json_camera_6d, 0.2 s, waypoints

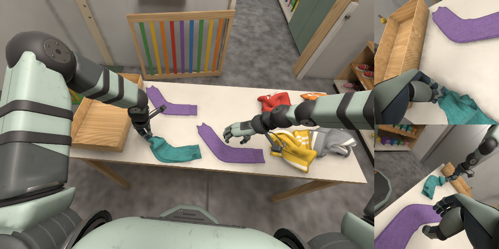R 184 64 645, -1 53 85, -98 -15 8, 40, tips 13 13 104, 18 65 105, 4 66 105, -11 66 102. L -161 44 733, 31 72 63, 68 30 -67, 0, tips 12 -40 104, 18 -42 105, 2 -41 107, -10 -38 102. Base. Head 5 58. Camera 686, 0 -53 -85
{"right": {"position": [0.184, 0.064, 0.645], "rotation": [-0.176, 0.836, -0.520, -0.984, -0.155, 0.084], "gripper": 0.040, "thumb": [0.013, 0.013, 0.104], "index": [0.018, 0.065, 0.105], "middle": [0.004, 0.066, 0.105], "ring": [-0.011, 0.066, 0.102]}, "left": {"position": [-0.161, 0.044, 0.733], "rotation": [0.668, -0.633, 0.392, 0.676, 0.295, -0.675], "gripper": 0.000, "thumb": [0.012, -0.040, 0.104], "index": [0.018, -0.042, 0.105], "middle": [0.002, -0.041, 0.107], "ring": [-0.010, -0.038, 0.102]}, "base": [0.000, 0.000, 0.000], "head": [0.089, 1.014]}

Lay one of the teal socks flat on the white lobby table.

{"right": {"position": [0.184, 0.064, 0.645], "rotation": [-0.176, 0.836, -0.520, -0.984, -0.155, 0.083], "gripper": 0.040, "thumb": [0.013, 0.013, 0.104], "index": [0.018, 0.065, 0.105], "middle": [0.004, 0.065, 0.105], "ring": [-0.011, 0.066, 0.102]}, "left": {"position": [-0.165, 0.035, 0.726], "rotation": [0.681, -0.624, 0.384, 0.676, 0.332, -0.658], "gripper": 0.000, "thumb": [0.017, -0.066, 0.089], "index": [0.016, -0.023, 0.096], "middle": [0.005, -0.029, 0.100], "ring": [-0.010, -0.038, 0.102]}, "base": [0.000, 0.000, 0.000], "head": [0.089, 1.014]}
